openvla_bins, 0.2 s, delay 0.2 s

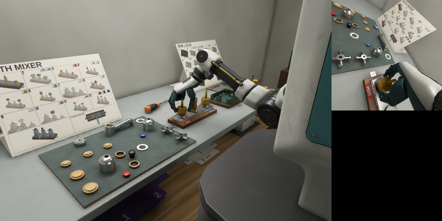R 69 -7 952, -1 92 40, -100 -2 3, 41, tips 15 19 124, 24 74 125, 6 74 125, -10 41 65, -22 40 58. Base. Camera 434, 2 -92 -39

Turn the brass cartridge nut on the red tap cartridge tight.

128 128 128 127 153 139 54 128 128 128 128 128 128 128 128 128 128 128 128 128 128 128 128 128 128
